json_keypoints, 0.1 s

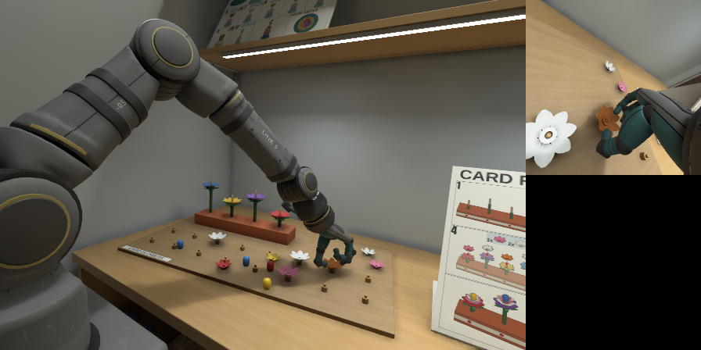R 549 -175 26, 0 0 -100, 74 -67 0, 19, tips 14 16 91, 14 60 92, 5 37 58. Base. Camera -11 -340 314, 83 54 -16, 55 -83 5
{"arm": {"points": [549.0, -175.3, 145.8, 534.4, -161.9, 25.8, 563.5, -188.4, 25.8], "thumb": [13.7, 16.3, 90.7], "index": [14.3, 59.9, 91.5], "middle": [5.4, 36.7, 57.8]}, "base": [0.0, 0.0, 0.000]}

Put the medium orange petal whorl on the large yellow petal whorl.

{"arm": {"points": [549.0, -174.9, 153.5, 535.6, -162.7, 33.6, 562.2, -187.0, 33.5], "thumb": [13.6, 18.0, 89.6], "index": [14.8, 56.1, 90.5], "middle": [5.4, 36.7, 57.4]}, "base": [0.1, 0.0, 0.000]}
